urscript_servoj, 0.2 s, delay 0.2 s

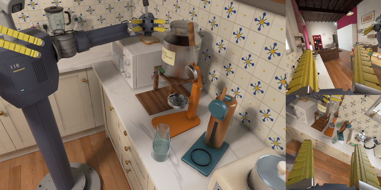R joints 100 37 -37 103 -103 105 -40, 495 -104 605, 25 79 -55, 96 -15 22, 110. L joints 89 78 -64 117 -24 11 -58, 566 300 575, 61 -74 28, -77 -64 -2, 110. Camera 1059 -328 849, -51 62 -60, 77 64 2
servoj([1.7475, 0.6405, -0.6539, 1.7982, -1.7893, 1.8326, -0.6994]) # right
rq_move(0) # right
servoj([1.5508, 1.3537, -1.1229, 2.0503, -0.4254, 0.1946, -1.0094]) # left
rq_move(0) # left

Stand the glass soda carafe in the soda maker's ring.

servoj([1.7467, 0.6407, -0.6529, 1.7989, -1.7890, 1.8317, -0.6987]) # right
servoj([1.8406, 1.2065, -1.5889, 2.0455, -0.4874, -0.0648, -0.8446]) # left
